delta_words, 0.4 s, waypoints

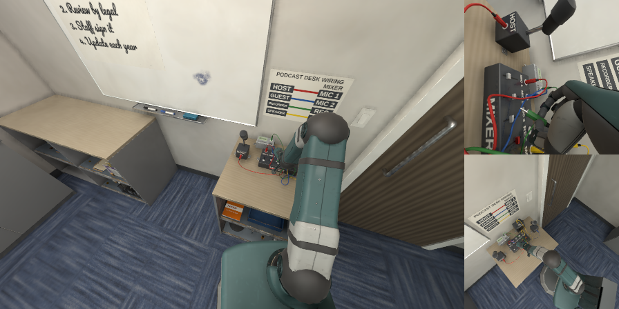R 303 721 626, 45 85 28, -31 -15 94, 0, tips 18 34 106, 20 54 108, 7 45 62. Base. Camera 844, 0 74 68, 100 0 0

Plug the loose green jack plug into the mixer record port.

R right 55 up 7 away 62 ccw 8 tipright 15t500513492i501485491m500500500 B500500500
